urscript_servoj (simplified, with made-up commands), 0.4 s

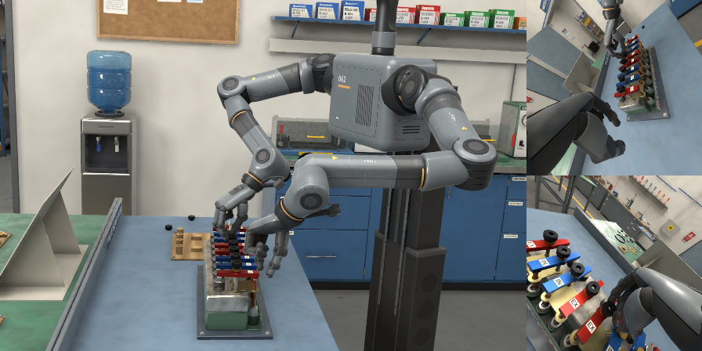R joints 66 45 -106 119 17 -74 117, 468 -40 175, 0 0 -100, 100 -7 0, 2, tips 6 40 120, 25 63 124, 6 53 120, -13 42 57. L joints 15 65 -24 103 90 -58 -60, 539 297 218, 17 5 -98, -25 97 0, 13, tips 16 -26 123, 25 -67 125, 6 -43 74, -13 -40 67. Torso joints 891. Base. Camera 1127 1418 719, -44 -87 -23, -89 44 5
right: servoj([1.1475, 0.7932, -1.8428, 2.0699, 0.3008, -1.2914, 2.0337])
right: rq_move(250)
right: set_thumb([0.006, 0.040, 0.120])
right: set_index([0.025, 0.063, 0.124])
right: set_middle([0.006, 0.053, 0.120])
right: set_ring([-0.013, 0.042, 0.057])
left: servoj([0.2652, 1.1276, -0.4242, 1.8013, 1.5706, -1.0104, -1.0469])
left: rq_move(222)
left: set_thumb([0.016, -0.026, 0.123])
left: set_index([0.025, -0.067, 0.125])
left: set_middle([0.006, -0.043, 0.074])
left: set_ring([-0.013, -0.040, 0.067])
set_torso([0.891])
set_base([0.000, 0.000, 0.0000])

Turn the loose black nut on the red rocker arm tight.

right: servoj([1.1345, 0.7339, -1.8116, 2.0523, 0.3511, -1.3966, 2.1099])
right: rq_move(255)
right: set_thumb([0.018, 0.050, 0.118])
right: set_index([0.024, 0.053, 0.122])
right: set_middle([0.006, 0.051, 0.122])
left: servoj([0.2597, 1.1286, -0.4192, 1.7951, 1.5799, -1.0103, -1.0596])
left: rq_move(221)
left: set_ring([-0.013, -0.040, 0.066])
set_base([0.000, 0.000, 0.0002])
